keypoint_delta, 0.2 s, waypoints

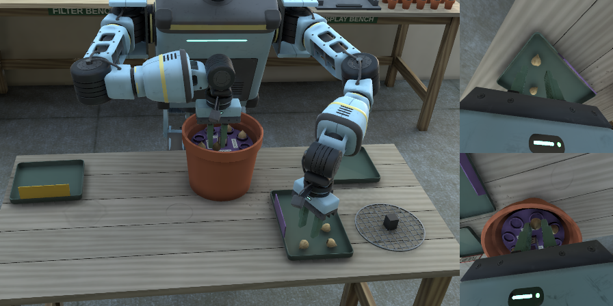R 10 837 1234, 0 100 0, -99 0 -14, 21. L 249 951 1043, -2 100 -1, -60 -1 80, 35. Base. Camera 1780, 3 58 82, 100 -5 0

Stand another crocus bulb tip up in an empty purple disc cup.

R502501499493500501502500503 L498503499505501500506499500 B499500500
